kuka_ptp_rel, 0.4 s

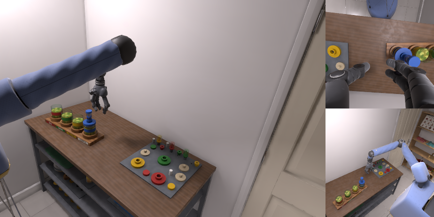R joints 113 19 -114 100 -69 19 80, 761 -8 301, -1 2 -100, 0 100 2, 42, tips 0 -38 177, 15 26 178, -15 26 178. Torso joints 800. Base. Camera -41 -1028 951, 75 49 -44, 58 -81 10

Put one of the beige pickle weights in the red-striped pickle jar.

PTP_REL {A1 -0.37, A2 5.57, A3 -3.92, A4 -2.56, A5 1.30, A6 -0.43, A7 -8.05}
GRIP(26.5)
SET_thumb({thumb_x 0.0, thumb_y 6.1, thumb_z 0.1})
SET_index({index_x 0.0, index_y -1.7, index_z 0.0})
SET_middle({middle_x 0.0, middle_y -1.7, middle_z 0.0})
SET_torso({t1 -1.0})
